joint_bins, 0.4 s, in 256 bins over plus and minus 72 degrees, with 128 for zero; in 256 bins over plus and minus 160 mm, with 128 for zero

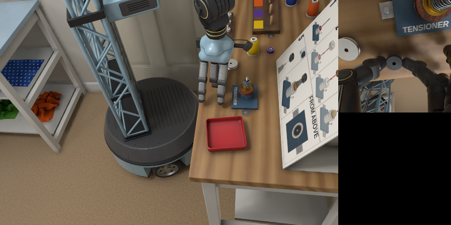R joints 61 31 -5 124 6 25 53, 282 -475 34, 0 0 -100, -56 -83 0, 26, tips 0 -27 175, 30 95 176, 0 23 178, -30 100 175. Torso joints 523. Camera 74 -1185 767, 1 65 -76, 96 -22 -17

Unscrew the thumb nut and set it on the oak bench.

128 130 128 128 129 126 128 19 128 128 128 128 128 128 128 128 128 128 128 128 128
